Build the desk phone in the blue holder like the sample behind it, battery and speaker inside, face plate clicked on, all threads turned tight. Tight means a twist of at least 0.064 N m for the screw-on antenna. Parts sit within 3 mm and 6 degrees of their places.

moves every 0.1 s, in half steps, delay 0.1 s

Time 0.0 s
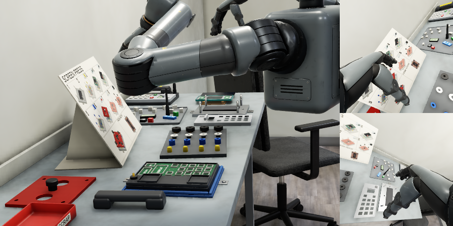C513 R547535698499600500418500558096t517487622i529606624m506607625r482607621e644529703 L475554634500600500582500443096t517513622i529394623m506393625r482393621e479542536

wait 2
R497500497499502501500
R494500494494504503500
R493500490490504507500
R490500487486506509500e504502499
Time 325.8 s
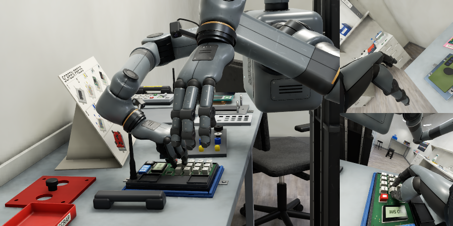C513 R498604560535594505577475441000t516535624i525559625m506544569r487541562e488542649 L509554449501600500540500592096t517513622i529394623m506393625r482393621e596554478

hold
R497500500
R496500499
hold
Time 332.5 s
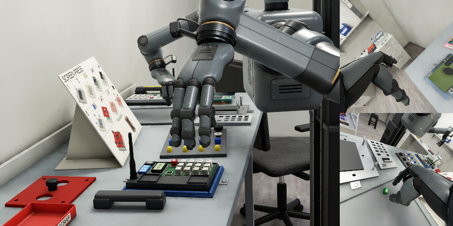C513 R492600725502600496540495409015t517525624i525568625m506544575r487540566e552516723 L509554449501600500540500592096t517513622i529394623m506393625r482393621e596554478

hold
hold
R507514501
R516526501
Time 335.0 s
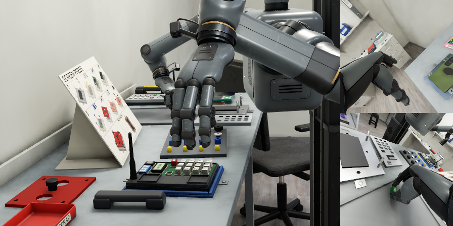C513 R495608725502600496540496409005t517531624i525561625m506544569r487541562e551518723 L509554449501600500540500592096t517513622i529394623m506393625r482393621e596554478

R499432499
R500414492500498500500
R498416456501484499500
R495430417503470497500
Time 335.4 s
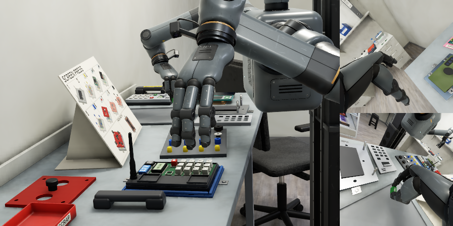C513 R495593724502600497542496409005t517531624i525561625m506544569r487541561e556513722 L509554449501600500540500592096t517513622i529394623m506393625r482393621e596554478

R492458386506458497500
R490482373504452499500
R492498366504450499500
R492502366504452499500e445516499
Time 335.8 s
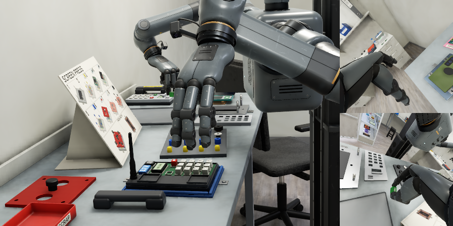C513 R493585699503600501568499427005t517531624i525561625m506544569r487541561e556512722 L509554449501600500540500592096t517513622i529394623m506393625r482393621e596554478

R492500366504452501500e426516492
R492498369504450501500
R496500367504450501500
R496500367503450503500
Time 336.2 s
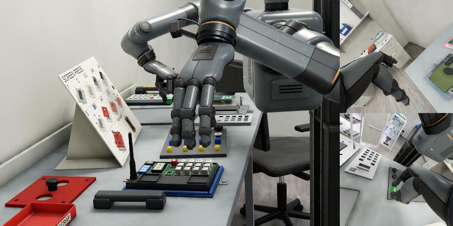C513 R492585670501600507590502457005t517531624i525561625m506544569r487541561e541516720 L509554449501600500540500592096t517513622i529394623m506393625r482393621e596554478

R496500367503450503500
R498500366503452503500e382526432
R499500367503452503500e385520415
R502500367501450504500e393518400
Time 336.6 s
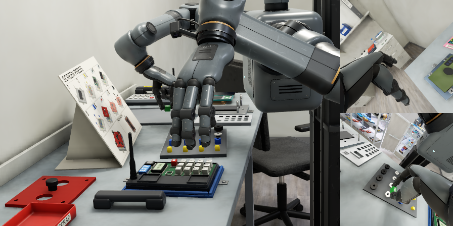C513 R491585641497599510600504492005t517531624i525561625m506544569r487541561e517522710 L509554449501600499540500592096t517513622i529394623m506393625r482393621e596554478

R503500366501450504500e401516383
R505500367501450504500
R505500367501450504500e431494359
R507500367500448506500e451462350
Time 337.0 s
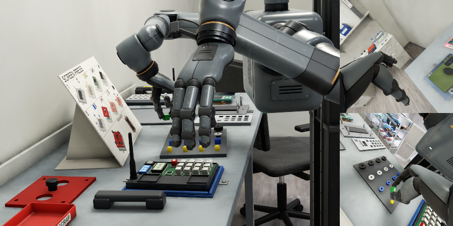C513 R492585613490599510595506529005t517531624i525561625m506544569r487541561e495526685 L509554449501600500540500592096t517513622i529394623m506393625r482393621e596554478

R509500366499448507500e470452342
R509500368500450506500e490458342
R509500368500450506500e509464343
R507502373499450507500e526468354
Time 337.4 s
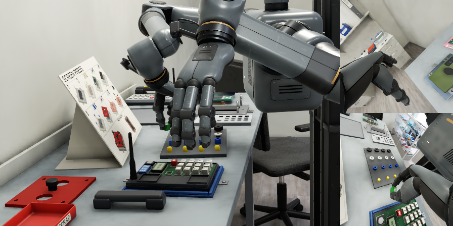C513 R493585584483598506577509563005t517531624i525561625m506544569r487541561e488518651 L509554449501600500540500592096t517513622i529394623m506393625r482393621e596554478

R508512381497454506500e536482370
R506522397496460504500e540492388
R504536425497470503500e535504419
R500544452497480503500e524516447
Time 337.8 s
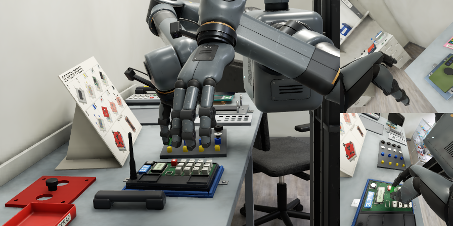C513 R495589559479598500553512584005t517531624i525561625m506544569r487541561e495514622 L509554449501600500540500592096t517513622i529394623m506393625r482393621e596554478

R498548476496490501500e508528474
R499546490497496500500e499538490
R499530499
R500510500
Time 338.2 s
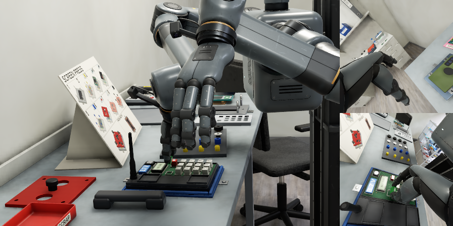C513 R495599555478598498548512587005t517531624i525561625m506544569r487541561e498520614 L509554449501600500540500592096t517513622i529394623m506393625r482393621e596554478

hold
hold
hold
hold
R497510500500502500500
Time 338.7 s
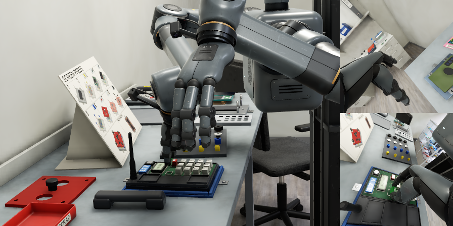C513 R495599554478598498548513587005t517531624i525561625m506544569r487541561e498521614 L509554449501600500540500592096t517513622i529394623m506393625r482393621e596554478

R497520497500504500500
R497520497500504500500
R499516499
R501512501
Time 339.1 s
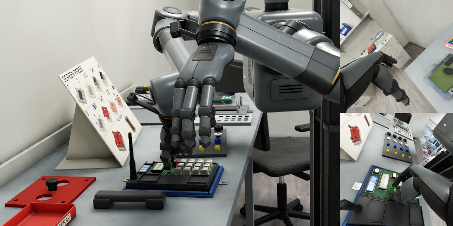C513 R494602554478598498549513586005t517531624i525561625m506544569r487541561e498523613 L509554449501600500540500592096t517513622i529394623m506393625r482393621e596554478

R503508503
R504504504
hold
R503502503
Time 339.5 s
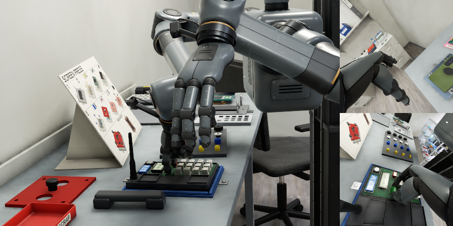C513 R495604554478598498550513586005t517531624i525561625m506544569r487541561e498524614 L509554449501600500540500592096t517513622i529394623m506393625r482393621e596554478

hold
R501500501
Rt501503499
Rt500501500i500499500
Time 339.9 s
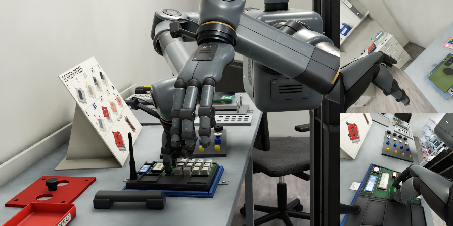C513 R495604555478598498550513586005t517531624i525561625m506544569r487541561e498524614 L509554449501600500540500592096t517513622i529394623m506393625r482393621e596554478

Rt500499500i500501500
Rt500499500i500502500
Rt500498500i500502500
Rt500498500i500503500
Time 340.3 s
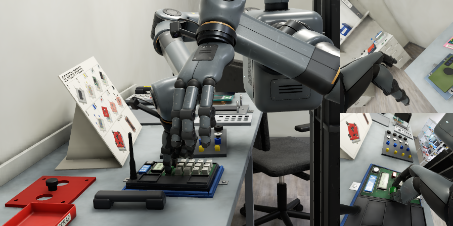C513 R495604555478598498550513586007t516530624i525562626m506544569r487541561e498524614 L509554449501600500540500592096t517513622i529394623m506393625r482393621e596554478

Rt500495500i500506500m500500501r500500501
Rt500497500i500505500m500500503r500499503
Ri500503500m500500504r500499504
Rm500500504
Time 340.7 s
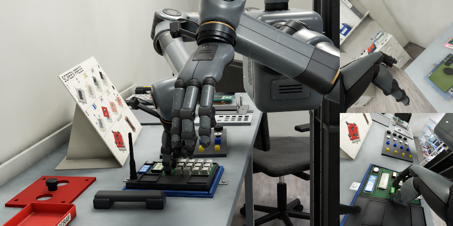C513 R495604555478598498550513586013t516526624i525567626m506544570r487541563e498524614 L509554449501600500540500592096t517513622i529394623m506393625r482393621e596554478

Rm500500503r500500502
hold
Rr500500501
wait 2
R504488501
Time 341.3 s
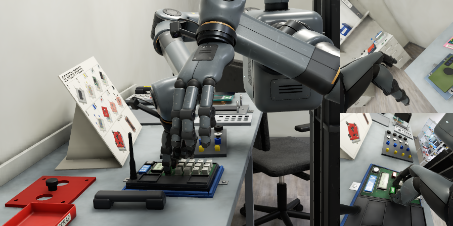C513 R495604555478598498550513586014t516525624i525568626m506544574r487540566e498524614 L509554449501600500540500592096t517513622i529394623m506393625r482393621e596554478

R506476503
R503464503501502493500
R500456500501502484500
R496446499501500479500e500482503
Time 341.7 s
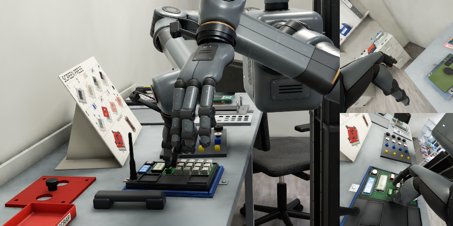C513 R496600555480598498550512586014t516525624i525568626m506544574r487540566e497522615 L509554449501600500540500592096t517513622i529394623m506393625r482393621e596554478

R494440500503500475500e508462497
R497448500503500477500e508470494
R499462499501500484500
R500478500
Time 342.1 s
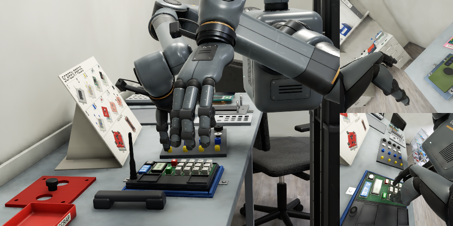C513 R496588555496600500551502586014t516525624i525568626m506544574r487540566e498517615 L509554449501600500540500592096t517513622i529394623m506393625r482393621e596554478

hold
hold
hold
hold
hold
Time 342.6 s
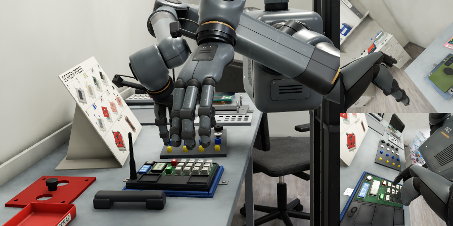C513 R496585555499600500551500586014t516525624i525568626m506544574r487540566e498516615 L509554449501600500540500592096t517513622i529394623m506393625r482393621e596554478

Re496512501
Re489534506
Re486548511
Re489548511
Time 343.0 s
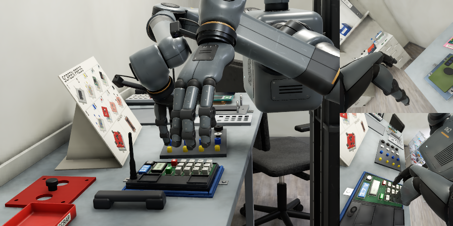C513 R496585555499600500551500586014t516525624i525568626m506544574r487540566e497520616 L509554449501600500540500592096t517513622i529394623m506393625r482393621e596554478

Re493536504
hold
hold
R500500500
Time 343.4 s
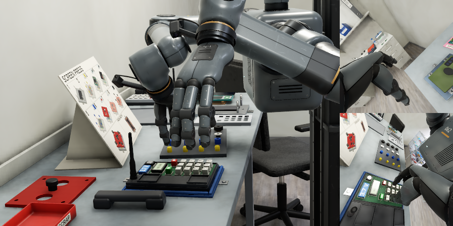C513 R496585555499600500551500586014t516525624i525568626m506544574r487540566e495527618 L509554449501600500540500592096t517513622i529394623m506393625r482393621e596554478

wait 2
B500500498
B499500492
B498500481
B496500469
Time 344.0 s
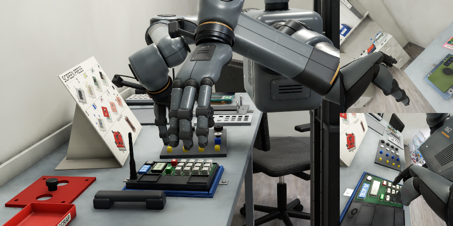C513 R496585556499600500553500585014t516525624i525568626m506544574r487540566e496527618 L508554450501600500541500591096t517513622i529394623m506393625r482393621e595554478

L497498503 B495500458
B494500449
R500500503 B494500441
L500500503 B493500435
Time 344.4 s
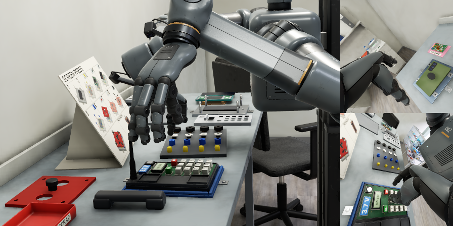C513 R493585567499600500563500578014t516525624i525568626m506544574r487540566e500527628 L491554461501600500552500585096t517513622i529394623m506393625r482393621e584554477

B492501429
L500500503 B491501424
B491501420
L499498501 B491501419
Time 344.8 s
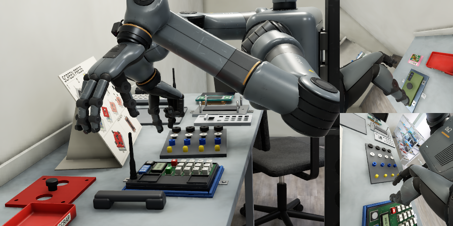C513 R492585587499600500578500562014t516525624i525568626m506544574r487540566e512527643 L468554483501600499569500572096t517513622i529394623m506393625r482393621e562554479

B490501418
R500500503 B490501419
B491501422
B492501425
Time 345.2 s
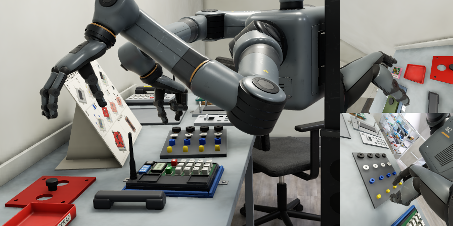C513 R496585608500600500591500542014t516525624i525568626m506544574r487540566e529527658 L447554513501600499584500554096t517513622i529394623m506393625r482393621e538554486

B492501431
R499500499 L501500499 B493501438
B494500447
B495500456
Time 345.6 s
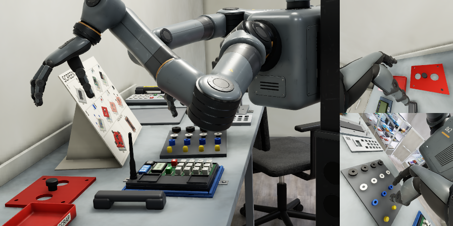C513 R503585625500600500597500523014t516525624i525568626m506544574r487540566e546527668 L437554541500600499593500536096t517513622i529394623m506393625r482393621e520554498

B496500465
B497500474
L501500499 B498500485
R500500497 L501500496
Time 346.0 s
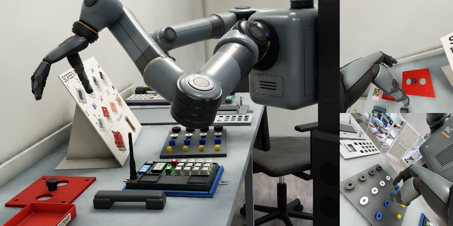C513 R508585632500600500599500514014t516525624i525568626m506544574r487540566e556527671 L434554555500600499596500527096t517513622i529394623m506393625r482393621e511554505

hold
hold
hold
hold
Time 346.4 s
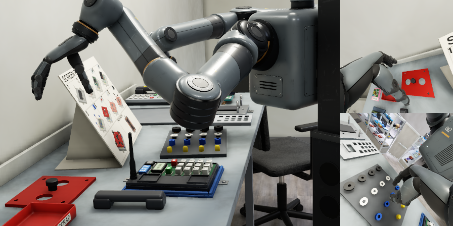C513 R508585632500600501599500513014t516525624i525568626m506544574r487540566e557527671 L434554555500600499597500526096t517513622i529394623m506393625r482393621e511554505

hold
Rt500498500i500502500
Rt500489502i501513502
Rt500475501i502527501
Rt501467498i503532498
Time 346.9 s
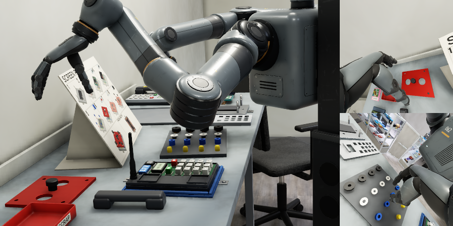C513 R508585632500600501599500513018t516523624i526571626m506544574r487540566e557527671 L434554555500600499596500526096t517513622i529394623m506393625r482393621e511554505

Rt501472496i503524496
hold
hold
hold
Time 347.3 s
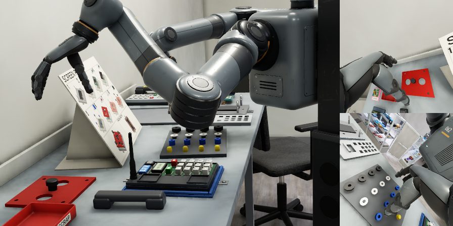C513 R508585632500600500599500513068t517489622i529604624m506544574r487540566e557527671 L434554555500600499596500526096t517513622i529394623m506393625r482393621e511554505

hold
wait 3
R503500511500516500500t500505501i500497501e506492511
R506500523500534500500t500513502i499489501e510488524
R507500532500548500500t500517499i499484499e519496538
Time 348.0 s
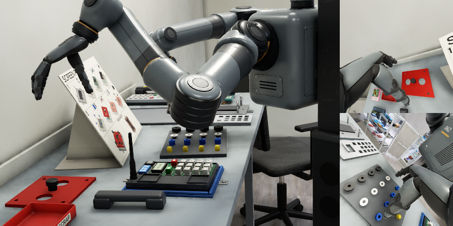C513 R508586632500600501600500509070t517488622i529605624m506544574r487540566e557526672 L434554555500600499596500526096t517513622i529394623m506393625r482393621e511554505

R510502538500558500500t500515494i499487497e527500549
R510502541500564500500t500513488i499489490e533500555
R510500541500564500500t500512486i499488486
R510500541500564500500t500511490i499489488
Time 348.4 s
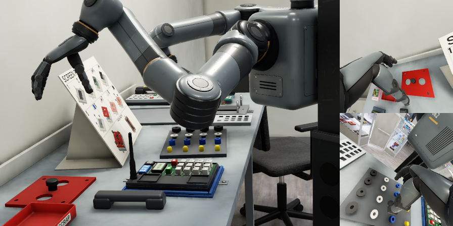C513 R510586640500600501595501469040t517508617i527586621m506544574r487540566e563525682 L434554555500600499597500526096t517513622i529394623m506393625r482393621e511554505

R510500541500564500500t500511495i499489494
R510500541500566500500t500510498i499490498e554492556
R510502541499566501500t500510500i499489500e558490555
R509502542500564500500t500501499i500499499m500500499r500500499e563492550
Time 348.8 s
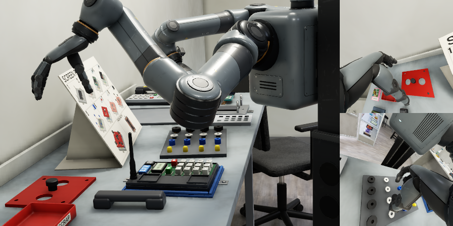C513 R512586649500600501569501428020t517521608i526571609m506544574r487540566e573525694 L434554555500600499597500526096t517513622i529394623m506393625r482393621e511554505

R510500541500564500500t500496500i500499500m500500501r500500501e565494548
R510500541500566500500t500498500i500498500e568492545
R510502541500564500500t500502500m500500501r500500501e571488539
R510502541500564500500t500504500e567482532
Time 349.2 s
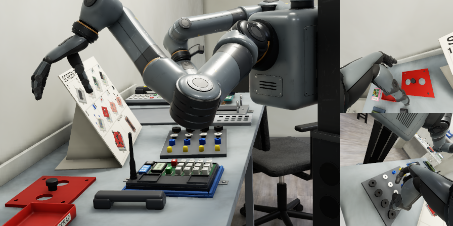C513 R514586658500600501527501404017t517522607i526567609m506544575r487540567e586523704 L434554555500600499597500526096t517513622i529394623m506393625r482393621e511554505

R510500541500564500500t500504500e568480528
R510500541500564500500t500501500i500498499m500500499r500500499e569480523
R510500541500566500500t500501499i500497499m500500497r500500497e569476518
R510500541501564501500t500501500i500499500m500501500r500500499e567470512
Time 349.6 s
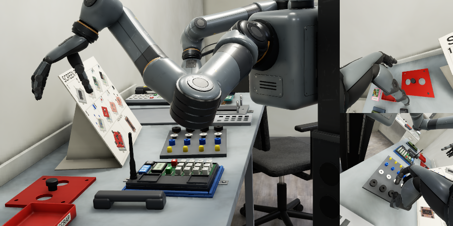C513 R516586667501600500479501402011t517527608i526564609m506544575r487540567e601519710 L434554555500600499597500526096t517513622i529394623m506393625r482393621e511554505

R509500540501564501500t500502500i500499500m500500499e561468507
R509500540500566500500i500502501m500500502r500500502e558462501
R509502540500564500500r500500501e549458495
R509500542501564501500m500500501e542448488
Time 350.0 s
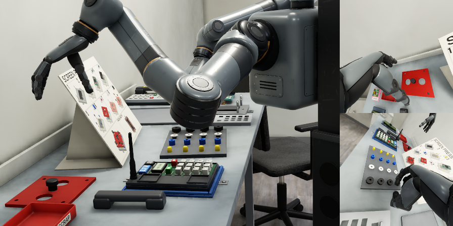C513 R518586675501600500436501423009t517528607i525563609m506544574r487540566e614513712 L434554555500600499596500526096t517513622i529394623m506393625r482393621e511554505

R510502541501566501500
R510502541500566500500
R510500541500566500500
R507502541500566500500
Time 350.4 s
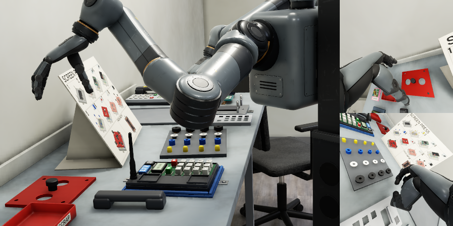C513 R520587685500600500408500462009t518529607i526564609m506544575r487540567e622502709 L434554555500600499596500526096t517513622i529394623m506393625r482393621e511554505

R507506538501566501500
R509512540501564501500
R507516541501562501500
R506520534501554501500
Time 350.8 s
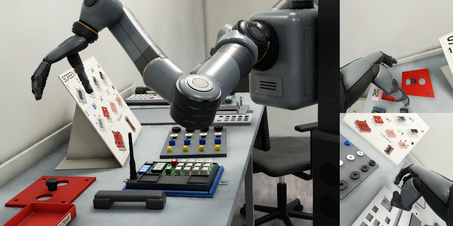C513 R522588693500600500400500508009t518529607i526564609m506544575r487540567e627503709 L434554555500600499596500526096t517513622i529394623m506393625r482393621e511554505

R504524527501546501500
R503534523500538500500
R503544520500532500500
R503548514500522500500
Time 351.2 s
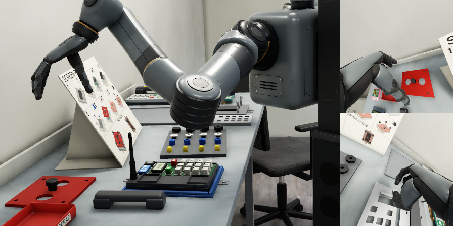C513 R523594699500600500409500542009t518529607i526564609m506544575r487540567e627510712 L434554555500600499596500526096t517513622i529394623m506393625r482393621e511554505

R503546506500510500500e483526506
R501528501
R500510500
hold
